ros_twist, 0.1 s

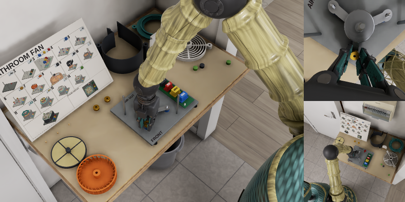R 608 -190 915, 0 0 -100, -99 -12 0, 22. Base. Camera 242 423 2008, 29 -52 -80, -87 -49 0

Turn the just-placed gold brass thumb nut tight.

twist: {linear: {x: 0.000, y: -0.004, z: -0.001}, angular: {x: 0.00, y: 0.00, z: 0.00}}
gripper: {position: 0.000}
cmd_vel: {linear: {x: 0.000, y: 0.000}, angular: {z: 0.00}}
